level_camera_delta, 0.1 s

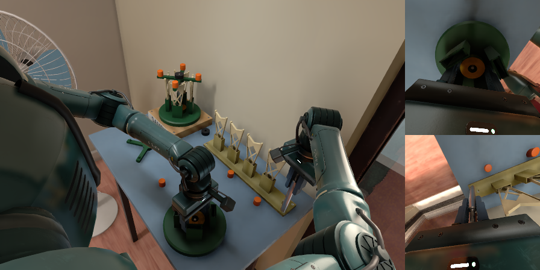R 259 513 417, -1 100 0, -49 0 87, 15. L 6 595 366, 1 100 0, -72 0 -69, 58. Base. Camera 1430, 3 64 77, 100 -4 0

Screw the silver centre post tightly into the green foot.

R500500500500500500493 L500487500 B500500500
